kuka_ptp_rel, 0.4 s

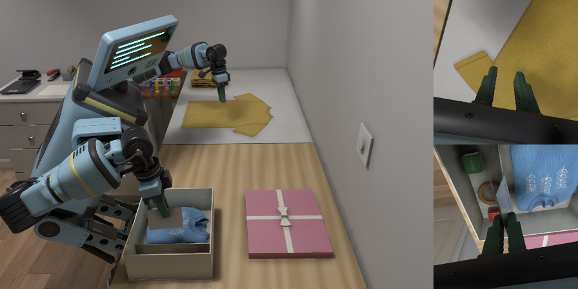R joints 120 129 -56 127 109 -99 13, 222 -546 966, 20 -4 -98, 19 98 0, 8. L joints 134 35 -81 86 -83 98 -127, 590 182 940, 7 -10 -99, 0 99 -10, 26. Torso joints 277. Base. Camera 179 -1295 1581, 21 84 -50, 96 -27 -4

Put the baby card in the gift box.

R: PTP_REL {A1 4.30, A2 9.07, A3 -3.77, A4 4.08, A5 -0.61, A6 0.26, A7 -1.29}
R: GRIP(6.1)
L: PTP_REL {A1 -0.13, A2 0.00, A3 -0.06, A4 -0.02, A5 -0.05, A6 -0.10, A7 -0.04}
SET_torso({t1 0.9})
